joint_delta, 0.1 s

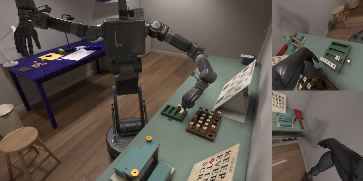R joints 10 107 15 101 102 -74 15, 395 -462 480, 0 0 -100, 100 0 0, 96, tips 15 -12 123, 21 106 124, 4 106 125, -13 107 122, -28 104 102. L joints 48 53 -53 74 99 -68 -66, 480 321 94, -3 2 -100, -30 95 3, 9, tips 15 -30 124, 15 -64 125, 7 -44 74, -10 -41 65, -21 -39 59. Torso joints 382. Base. Camera 1251 -74 722, -85 10 -52, 13 99 -3

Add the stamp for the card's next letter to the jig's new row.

L483519497545385649797499t500500500i500500500m500500500r500500500l500500500 B500500500
